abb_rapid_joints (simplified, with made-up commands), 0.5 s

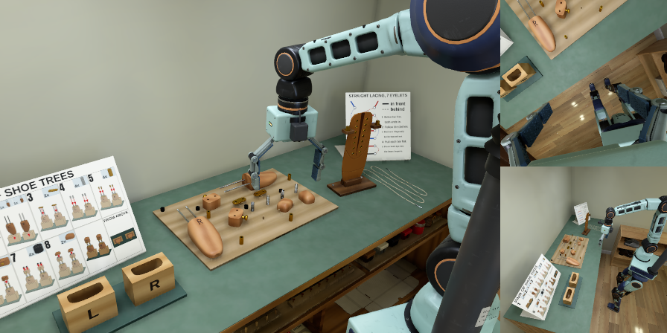R joints -27 5 -2 107 0 68 25, 397 173 339, 0 0 -100, 0 -100 0, 138. Torso joints 438. Base. Camera -346 524 811, 83 -29 -47, -32 -95 3
MoveAbsJ [-26.7,5.4,-1.5,106.6,0.1,67.9,25.2], v10, fine, tool0;
g_MoveTo 138.0;
Set_torso [438.1];
Set_base [0.0,0.0,0.0];

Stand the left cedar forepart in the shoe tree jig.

MoveAbsJ [-26.6,5.7,-1.6,106.4,0.2,68.0,24.9], v40, fine, tool0;
Set_base [25.3,-7.9,3.0];
